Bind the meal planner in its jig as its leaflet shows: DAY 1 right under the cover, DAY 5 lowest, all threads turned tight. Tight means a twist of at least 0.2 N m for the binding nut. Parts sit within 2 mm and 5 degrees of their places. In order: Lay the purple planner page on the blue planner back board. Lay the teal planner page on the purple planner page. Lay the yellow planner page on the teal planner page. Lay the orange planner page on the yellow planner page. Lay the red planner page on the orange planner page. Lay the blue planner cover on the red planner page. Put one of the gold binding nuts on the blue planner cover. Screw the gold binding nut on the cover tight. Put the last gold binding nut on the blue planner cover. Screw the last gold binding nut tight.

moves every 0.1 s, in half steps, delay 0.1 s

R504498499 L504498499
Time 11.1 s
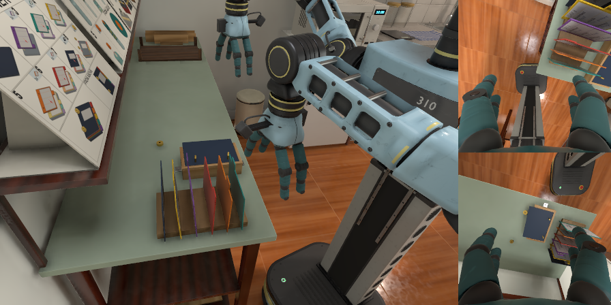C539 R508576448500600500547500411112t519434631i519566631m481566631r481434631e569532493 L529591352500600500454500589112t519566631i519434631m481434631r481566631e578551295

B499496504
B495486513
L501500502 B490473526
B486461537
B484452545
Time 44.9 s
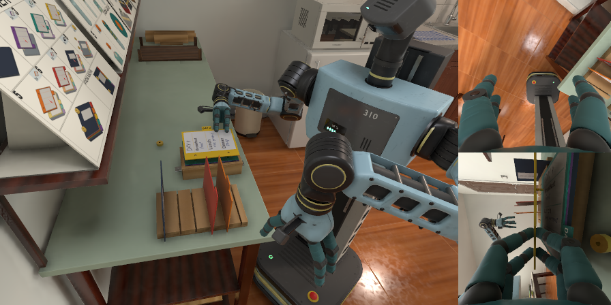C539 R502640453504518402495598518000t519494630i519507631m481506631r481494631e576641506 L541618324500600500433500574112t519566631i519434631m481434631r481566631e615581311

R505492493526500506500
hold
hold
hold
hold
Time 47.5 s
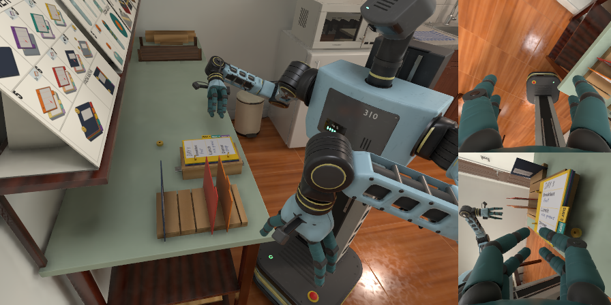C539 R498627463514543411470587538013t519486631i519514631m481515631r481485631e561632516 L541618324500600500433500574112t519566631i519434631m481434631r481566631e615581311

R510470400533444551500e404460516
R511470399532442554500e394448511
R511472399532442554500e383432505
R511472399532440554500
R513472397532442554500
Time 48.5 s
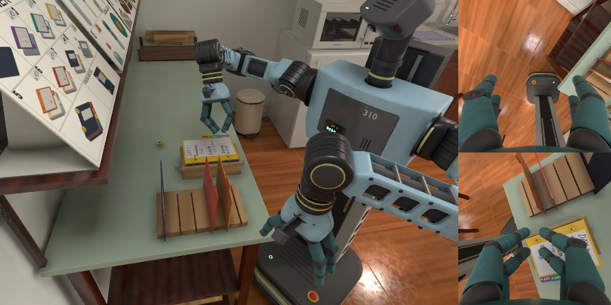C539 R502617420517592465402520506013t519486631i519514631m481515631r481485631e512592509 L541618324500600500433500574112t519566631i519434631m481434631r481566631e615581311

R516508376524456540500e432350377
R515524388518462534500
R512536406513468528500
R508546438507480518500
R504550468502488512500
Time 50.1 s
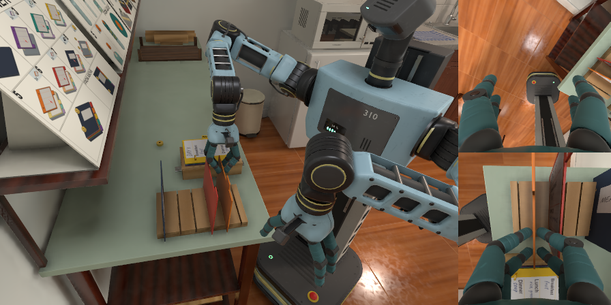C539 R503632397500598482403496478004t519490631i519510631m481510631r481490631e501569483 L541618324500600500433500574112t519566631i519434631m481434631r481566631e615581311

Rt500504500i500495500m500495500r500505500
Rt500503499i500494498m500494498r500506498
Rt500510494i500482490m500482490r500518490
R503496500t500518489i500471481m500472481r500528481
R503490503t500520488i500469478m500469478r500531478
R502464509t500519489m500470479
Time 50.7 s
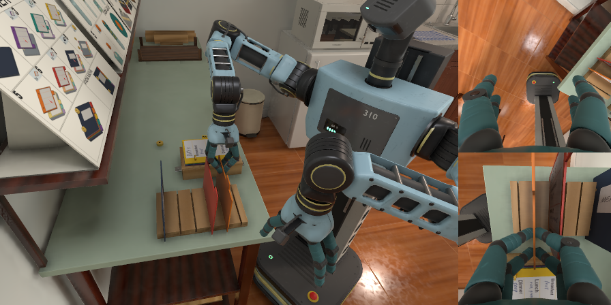C539 R503631397500598482403496478000t519493630i519506631m481506631r481493631e501568483 L541618324500600500433500574112t519566631i519434631m481434631r481566631e615581311

R500438521r500530479
R497414542
R492402565
R489398586
R485396597
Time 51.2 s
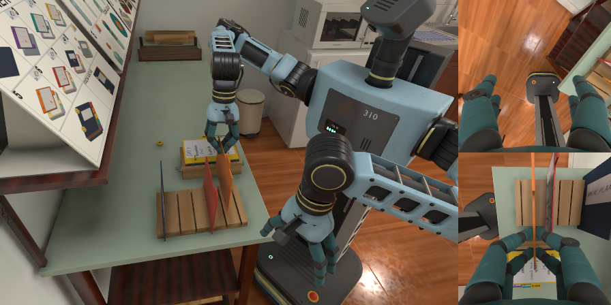C539 R502614407499598481403495478000t519493630i519506631m481506631r481494631e505570493 L541618324500600500433500574112t519566631i519434631m481434631r481566631e615581311

R485406599499504496500
R486422595497508490500
R492454583490518479500
R495488572484528469500
R499518561477538457500
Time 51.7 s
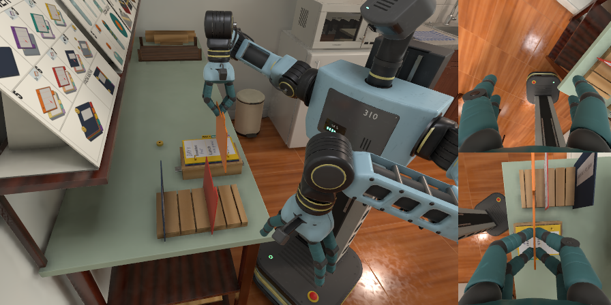C539 R499600426507596475401504487000t519493630i519506631m481506631r481494631e510583506 L541618324500600500433500574112t519566631i519434631m481434631r481566631e615581311

R503536556470544449500e544622549
R503546553468548443500e557628543
R504548551466550442500e572626539
R506548550466552442500
R507550549464552442500
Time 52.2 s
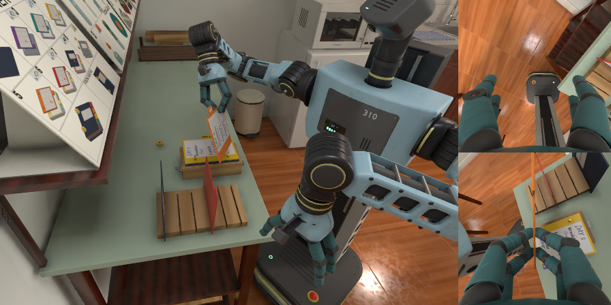C539 R500609436529579446411543515000t519493630i519506631m481506631r481494631e523610515 L541618324500600500433500574112t519566631i519434631m481434631r481566631e615581311

R507550549464552442500
R507550549464552442500
R509550550466550442500
R510550549465550443500e620568490
R509552548466548445500t500518490
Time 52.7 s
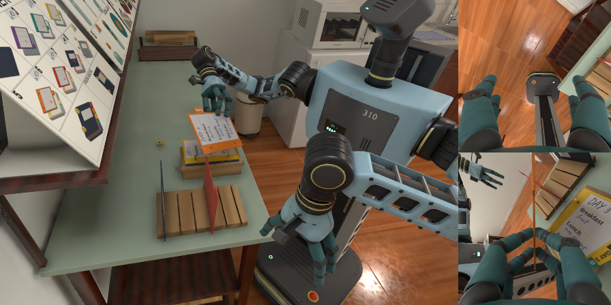C539 R501619446529546416447581526000t519493630i519506631m481506631r481494631e547632515 L541618324500600500433500574112t519566631i519434631m481434631r481566631e615581311

R509552545468546446500
R508556538471542451500
R508560528474538457500
R507568515478534461500
R508570504480530467500
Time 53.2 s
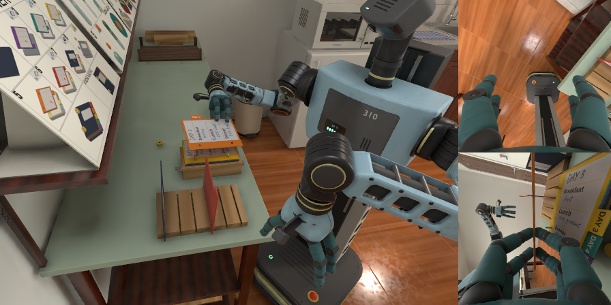C539 R502631453512518402487598516000t519493630i519506631m481506631r481494631e569640509 L541618324500600500433500574112t519566631i519434631m481434631r481566631e615581311

R507552499486520478500
hold
hold
hold
hold
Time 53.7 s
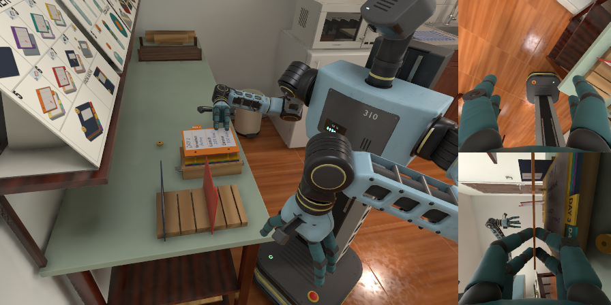C539 R502638453505511401498599511000t519493630i519506631m481506631r481494631e576642505 L541618324500600500433500574112t519566631i519434631m481434631r481566631e615581311

hold
R502504499506500500500
R502510499510500502500
R502512499513500502500
R503508497514500504500
R505498496522500505500
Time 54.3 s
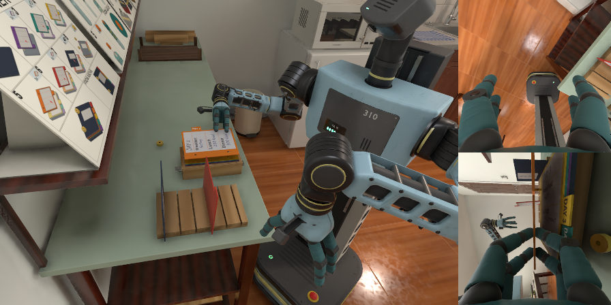C539 R502640453504517402497598517000t519493630i519506631m481506631r481494631e575641506 L541618324500600500433500574112t519566631i519434631m481434631r481566631e615581311

R505488493531500508500
R503486495526500506500
hold
hold
R503500500
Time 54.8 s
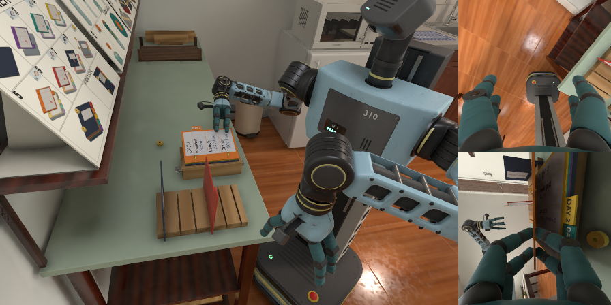C539 R502639452504532405494595531000t519493630i519506631m481506631r481493631e575638509 L541618324500600500433500574112t519566631i519434631m481434631r481566631e615581311

hold
hold
hold
R503496500t500513493i500476485m500477485r500524485
Rt500505498i500491496m500492496r500509496
Rt500499500i500501500m500501500r500499500
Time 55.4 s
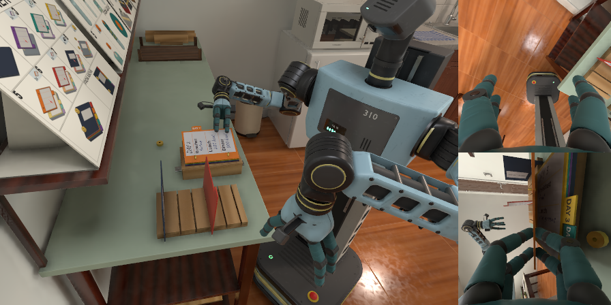C539 R502638452504531405494595531000t519493630i519506631m481507631r481493631e575638509 L541618324500600500433500574112t519566631i519434631m481434631r481566631e615581311

Rt500497500i500503500m500503500r500497500
Rt500495500i500505500m500504500r500495500
R501500502t500494500i500507499m500507499r500493499
R499504508t500496501i500506500m500505500r500495500
R499512517i500503500
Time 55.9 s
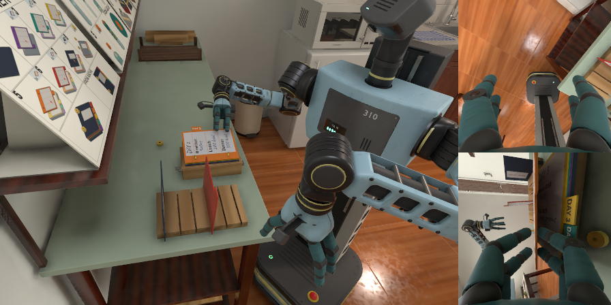C539 R502639452504531405493595531011t519486630i519514631m481514631r481486631e575638509 L541618324500600500433500574112t519566631i519434631m481434631r481566631e615581311

R496516527
R496518535
R492512543
R491502552
R490478553
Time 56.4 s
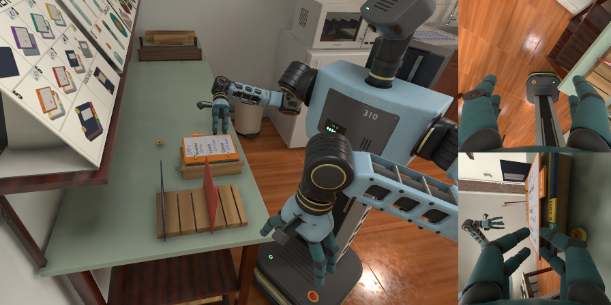C539 R501642460504531405494595531013t519486631i519515631m481515631r481486631e574638510 L541618324500600500433500574112t519566631i519434631m481434631r481566631e615581311

R490454547503500503500
R492434525506492508500
R495426497510484515500
R495434460516470525500
R493446433521460537500e419472525
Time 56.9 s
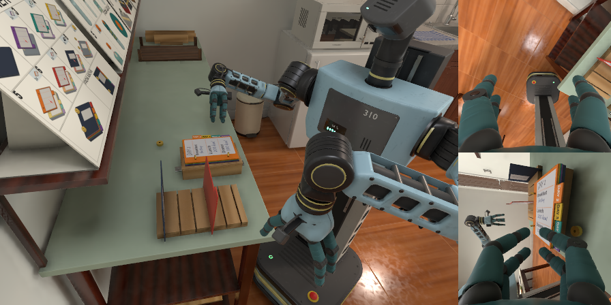C539 R499630464509537408484592536013t519486631i519515631m481515631r481486631e566634515 L541618324500600500433500574112t519566631i519434631m481434631r481566631e615581311

R493460414529450546500
R494468406531444552500
R495470402532440554500
R497470400534440555500
R497470400534440555500
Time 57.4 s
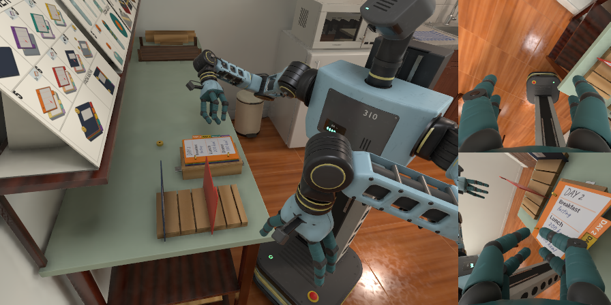C539 R497623445525563427438569538013t519486631i519515631m481515631r481486631e542624518 L541618324500600500433500574112t519566631i519434631m481434631r481566631e615581311

R498470399532440557500
R498470399532440557500
R500472398531442555500
R500476395531444552500
R499482391529446549500
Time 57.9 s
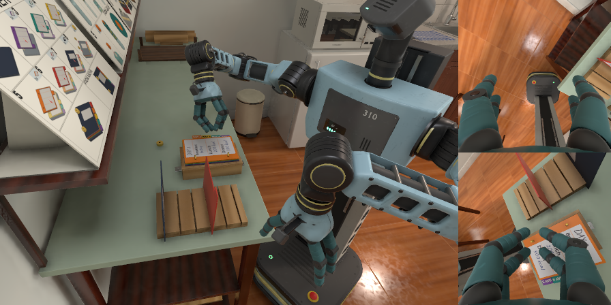C539 R496618424521588457406530515013t519486631i519515631m481515631r481486631e515598511 L541618324500600500433500574112t519566631i519434631m481434631r481566631e615581311

R497494382527450548500
R497506376526452546500e438352374
R498522383521458540500
R500534401514464532500
R498546433508476522500
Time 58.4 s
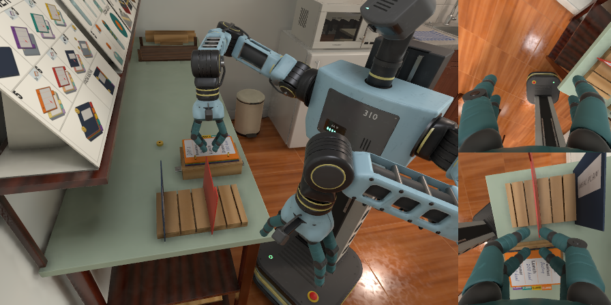C539 R494621400503598480401500484013t519486631i519515631m481515631r481486631e502568487 L541618324500600500433500574112t519566631i519434631m481434631r481566631e615581311

R499552464
R498550486500496506500
R499544496
R500528500
hold
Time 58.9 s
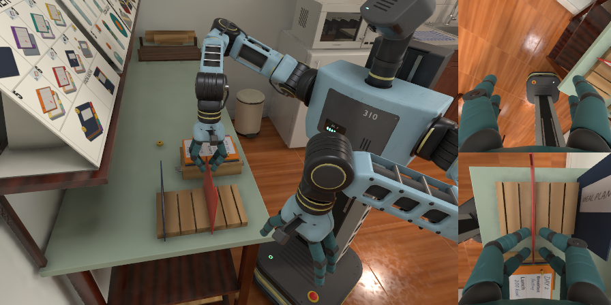C539 R494630395499598482402495479013t519486631i519515631m481515631r481486631e500567481 L541618324500600500433500574112t519566631i519434631m481434631r481566631e615581311

R501504502
hold
hold
R503502500t500505500i500495500m500495500r500505500
R503504500
R503504500t500505500i500495500m500495500r500505500
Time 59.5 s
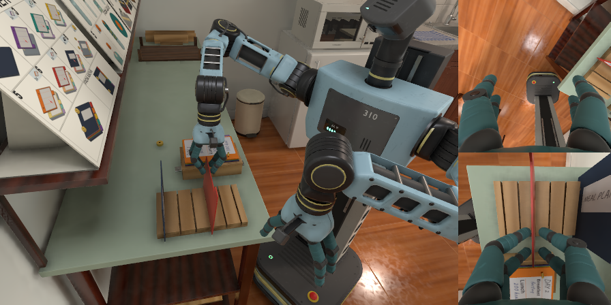C539 R494631395499598482402495479006t519489631i519512631m481512631r481488631e500568481 L541618324500600500433500574112t519566631i519434631m481434631r481566631e615581311

Rt500505500i500495500m500495500r500505500
Rt500505500i500495500m500495500r500505500
Rt500499500i500495500m500495500r500505500
Rt500507496i500488494m500488494r500511495
Rt500515491i500477486m500477486r500522487
R503496500t500522487i500470479m500470479r500531478
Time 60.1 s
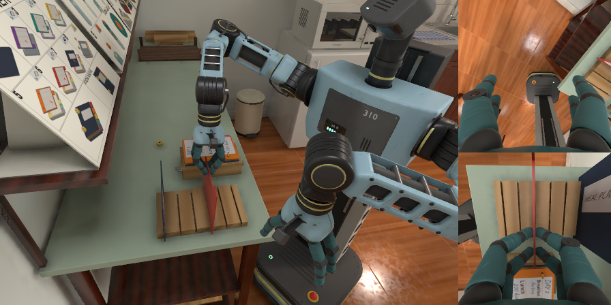C539 R494632395499598482402495479000t519493630i519507631m481507631r481493631e500568481 L541618324500600500433500574112t519566631i519434631m481434631r481566631e615581311

R503488503r500530479
R502464509
R501438520t500520489r500529480
R498414544
R493402566501498502500
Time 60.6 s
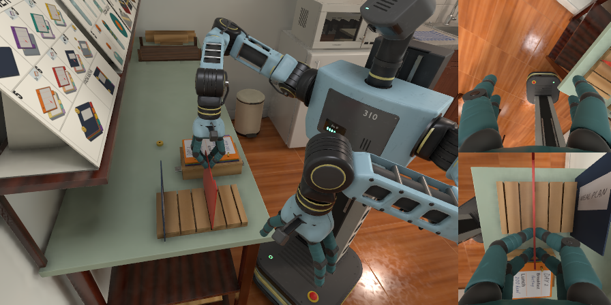C539 R493623398499598481402495479000t519494630i519506631m481506631r481494631e502567485 L541618324500600500433500574112t519566631i519434631m481434631r481566631e615581311

R490396587
R486396598500500500500e523532567
R489406601499504496500e521542561
R491422597497508490500
R499454585490518479500
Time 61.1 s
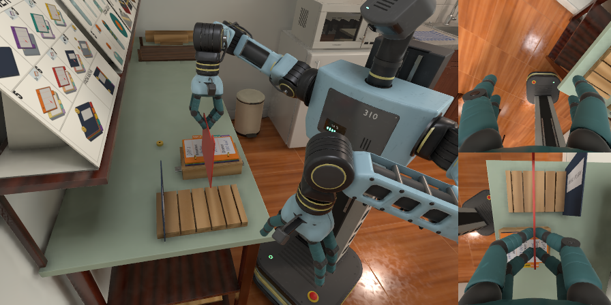C539 R491603418500598479402496480000t519494630i519506631m481506631r481494631e507574499 L541618324500600500433500574112t519566631i519434631m481434631r481566631e615581311

R505486574483528467500
R512518563477538457500
R515536558470544449500
R517546554466548445500
R518548553464550442500
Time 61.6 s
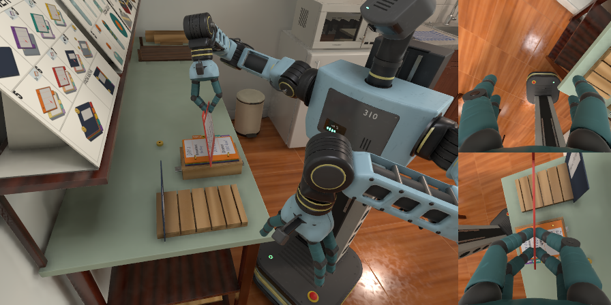C539 R493605431520589459403524505000t519494630i519506631m481506631r481494631e514596511 L541618324500600500433500574112t519566631i519434631m481434631r481566631e615581311

R521550553465550440500
R523550552465550440500e590626523
R523550552465550440500e605616516
R523550552464552442500e613602506
R523550552464552442500
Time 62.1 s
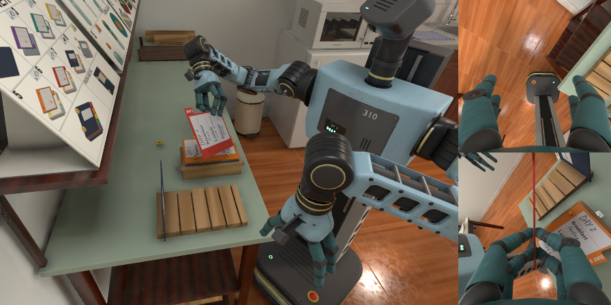C539 R497615441532560427430567525000t519494630i519506631m481506631r481494631e535623515 L541618324500600500433500574112t519566631i519434631m481434631r481566631e615581311

R523550552464550442500
R521550550465548443500
R522550547468544446500
R521556540471542451500
R519560529472538455500t500519490r500529479
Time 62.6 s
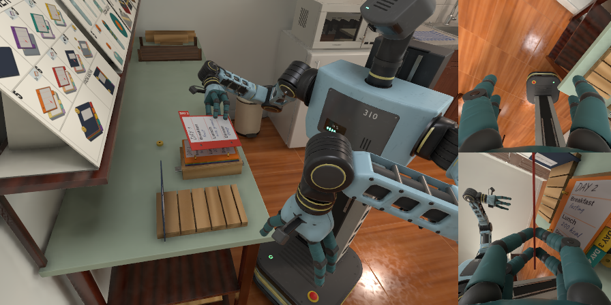C539 R501626451519527406472594521000t519494630i519506631m481506631r481494631e561638511 L541618324500600500433500574112t519566631i519434631m481434631r481566631e615581311

R516568515476534460500
R511570504479530466500
R507552499486520478500
hold
hold
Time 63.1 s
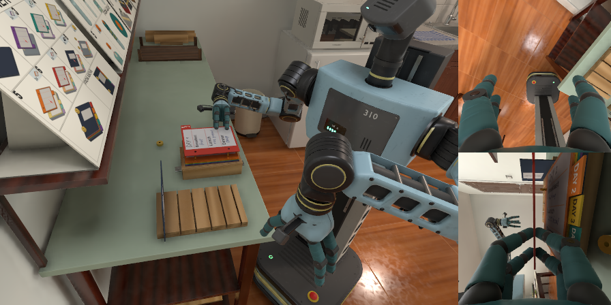C539 R502638453504510401498599510000t519494630i519506631m481506631r481494631e576643504 L541618324500600500433500574112t519566631i519434631m481434631r481566631e615581311

hold
hold
R503504500504500502500
R504508499507500502500
R504510499510500502500
R504508499511500504500
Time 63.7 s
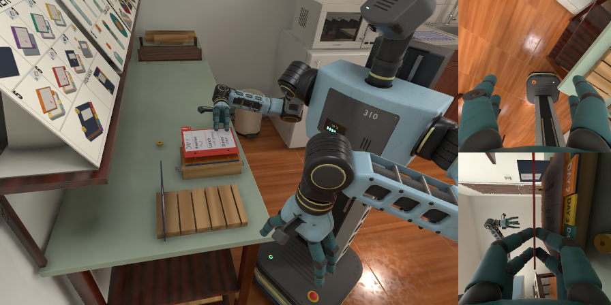C539 R502639453504513401497599513000t519494630i519506631m481506631r481494631e576642504 L541618324500600500433500574112t519566631i519434631m481434631r481566631e615581311

R503498497521500506500
R503488495529502507500e498476528
R503486495525502505500e498476525
hold
R503496497504500502500
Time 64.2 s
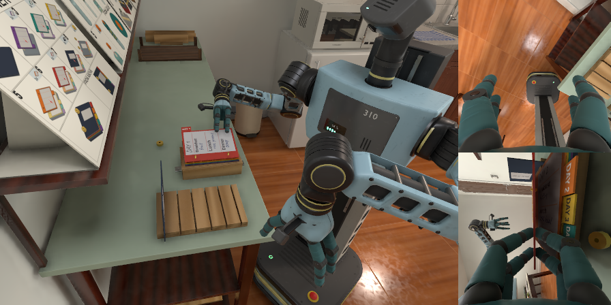C539 R503638452503528404494596528000t519494630i519506631m481506631r481494630e576639508 L541618324500600500433500574112t519566631i519434631m481434631r481566631e615581311

hold
hold
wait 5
R503498500t500510495i500484491m500484491r500516491
R503496500t500501500i500501500m500499500r500499500
Rt500498500i500502500m500502500r500498500
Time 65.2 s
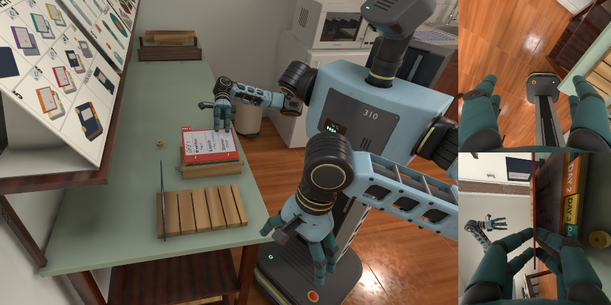C539 R503638452502529404494595529000t519493630i519507631m481507631r481493631e576639508 L541618324500600500433500574112t519566631i519434631m481434631r481566631e615581311

Rt500496500i500504500m500504500r500496500
Rt500494500i500506500m500506500r500494500
R503500500t500494500i500506500m500506500
R501506510i500504500m500504500
R498512520
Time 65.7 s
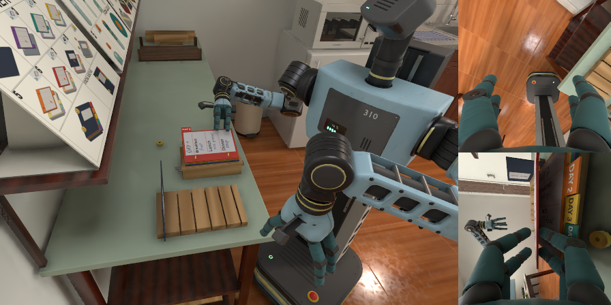C539 R503638452503529404494595529013t519486630i519515631m481514631r481486631e576639508 L541618324500600500433500574112t519566631i519434631m481434631r481566631e615581311

R496516529
R494516536t500500501
R491512545
R490502553
R489474552
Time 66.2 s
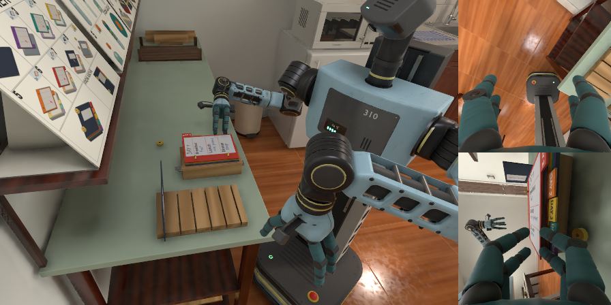C539 R501641460502529404494596529014t519485631i519515631m481515631r481486631e575638509 L541618324500600500433500574112t519566631i519434631m481434631r481566631e615581311

R489448543503496503500
R485430516506490510500
R479426484510480518500
R468436446519466531500
R460450419526454540500
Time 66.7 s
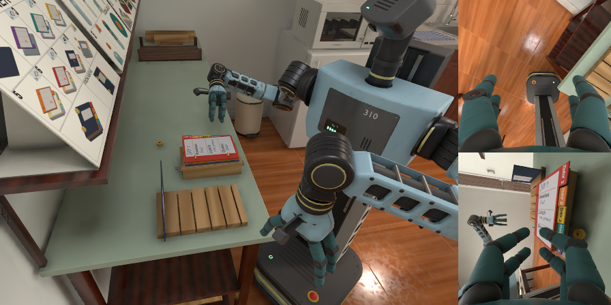C539 R497629462509535407482593533014t519485631i519515631m481515631r481486631e564634515 L541618324500600500433500574112t519566631i519434631m481434631r481566631e615581311

R454462400531446549500
R453468393532444554500e349432510
R455468388535442557500
R455470388535440560500
R454470387535440560500
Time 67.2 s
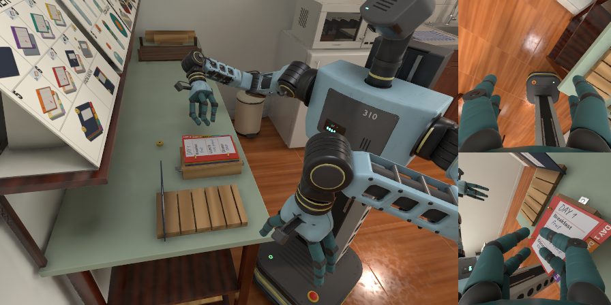C539 R486622440527564428435568535014t519485631i519515631m481515631r481486631e532619516 L541618324500600500433500574112t519566631i519434631m481434631r481566631e615581311

R454470387534440558500
R455470388535442557500
R455472388534444555500
R454478387530446554500e426318387
R452488381527450550500e443348368
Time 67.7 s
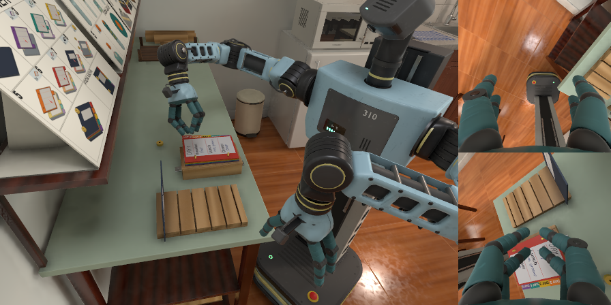C539 R476617417521589459405528512014t519485631i519515631m481515631r481486631e507581502 L541618324500600500433500574112t519566631i519434631m481434631r481566631e615581311

R451498374526454546500e454382350
R451510371523458543500
R454522381518462537500
R463534400515468530500
R476544434508480522500
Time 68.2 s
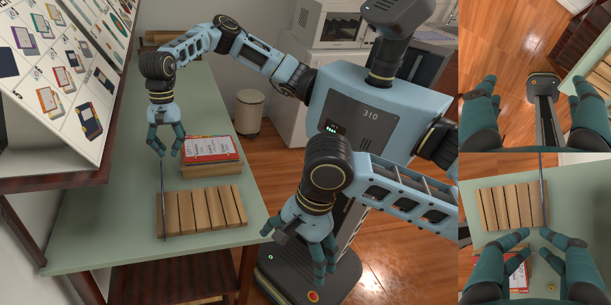C539 R465620392505598480401501483014t519485631i519515631m481515631r481486631e500563471 L541618324500600500433500574112t519566631i519434631m481434631r481566631e615581311

R485552463503488513500
R493552485501496507500
R497546497
R500530500
hold
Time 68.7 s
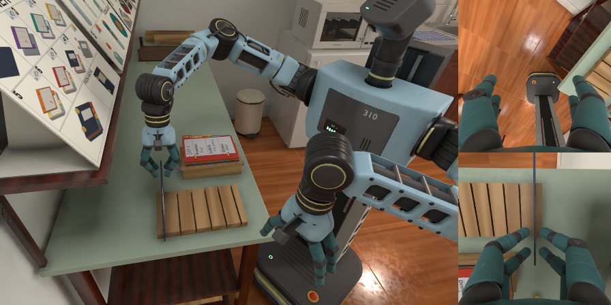C539 R463630388500598483402496478014t519485631i519515631m481515631r481486631e498564464 L541618324500600500433500574112t519566631i519434631m481434631r481566631e615581311

R501504502
hold
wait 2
R503502500t500506500i500495500m500495500r500505500
R503504500
Rt500506500i500495500m500495500r500505500
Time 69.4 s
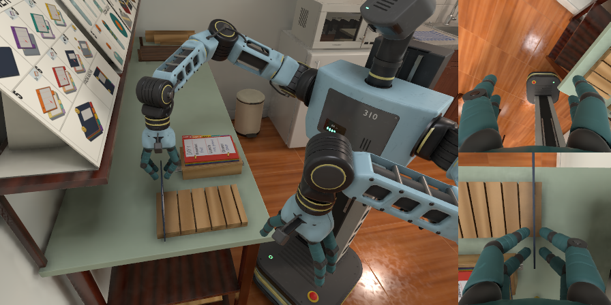C539 R462631388500598482402496479009t519488632i519513631m481513631r481488631e498565464 L541618324500600500433500574112t519566631i519434631m481434631r481566631e615581311

Rt500506500i500495500m500495500r500505500
Ri500495500m500495500r500505500
Rt500501499i500495500m500497500r500505500
Rt500509495i500488494m500488494r500511494
Rt500517490i500477486m500477486r500522486
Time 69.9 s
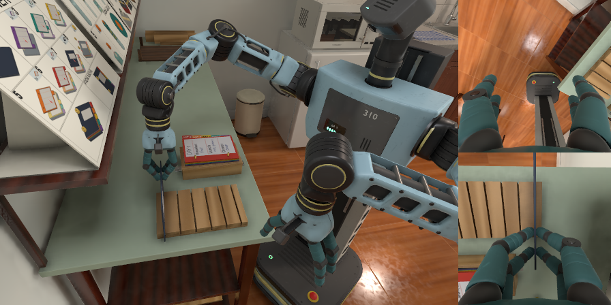C539 R463632388500598482402496479000t519493631i519508632m481508632r481493632e498565464 L541618324500600500433500574112t519566631i519434631m481434631r481566631e615581311

R503496500t500523486i500469478m500469478r500530478
R503488503t500521487i500470479m500470480r500529480
R503462513t500521488
R499436527498500501500
R496414554
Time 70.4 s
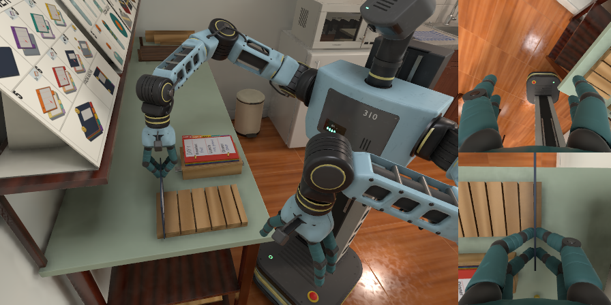C539 R462627389500598482402496479000t519495630i519507631m481507630r481494630e499563466 L541618324500600500433500574112t519566631i519434631m481434631r481566631e615581311

R489404580
R484400602
R485404612500502497500
R497424610495508488500e516520578
R514452603490516479500
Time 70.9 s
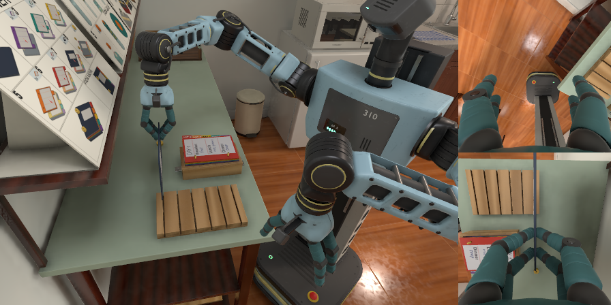C539 R460607409500598480402496480000t519495630i519507631m481507630r481494630e503562483 L541618324500600500433500574112t519566631i519434631m481434631r481566631e615581311

R535486591482528466500
R552514579474540454500
R565532573466548445500
R571540571465552440500
R574544569463552437500
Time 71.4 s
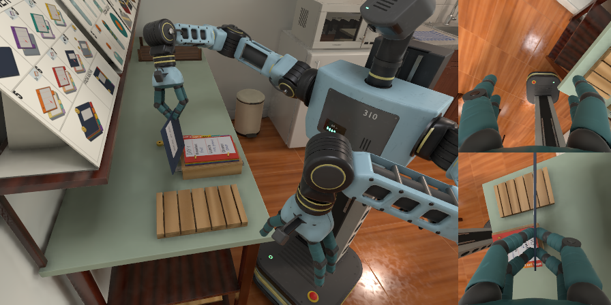C539 R470609426521588458404526506000t519495630i519507631m481507630r481494630e509582504 L541618324500600500433500574112t519566631i519434631m481434631r481566631e615581311

R575546567461554436500
R577546566460554434500e591684549
R577546566460554434500
R575546567460554434500
R577546569461554436500
